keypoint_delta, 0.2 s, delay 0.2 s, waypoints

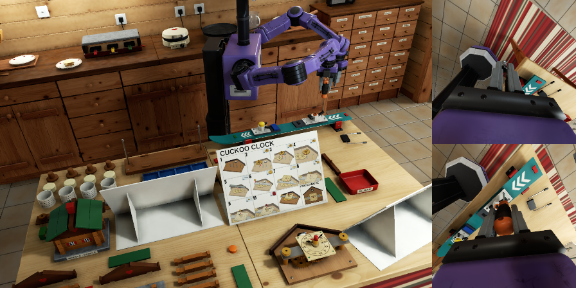R 499 843 1671, 2 100 4, 96 -1 -29, 33. L 617 910 1888, 0 100 0, 57 0 -82, 12. Base. Camera 1078, -4 57 82, 100 6 0

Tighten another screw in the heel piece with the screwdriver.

R505499501528499468455500529 L501499500492500509506500490 B500500500
